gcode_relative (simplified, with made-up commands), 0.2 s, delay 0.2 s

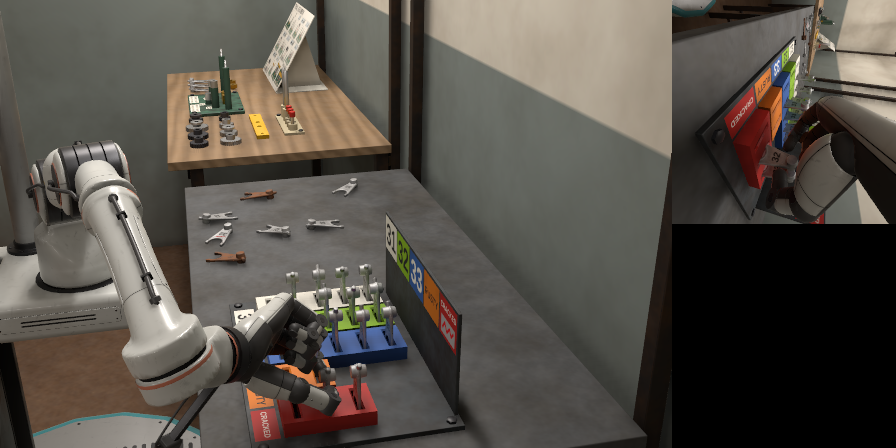R 450 -575 62, 84 3 -55, -2 100 3, 19, tips 24 37 155, 25 92 156, 9 63 92, -14 60 80, -31 59 73. Base. Camera 290 -1461 665, 17 91 -38, 98 -20 -2

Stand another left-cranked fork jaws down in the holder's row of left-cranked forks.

G91 G1 X-15.2 Y18.4 Z19.9 A-0.5 B2.7 C2.1 S28.7
M100 (middle) 0.0 -1.0 4.1
M100 (ring) 0.1 -1.8 4.1
M100 (little) 0.3 -0.8 3.5
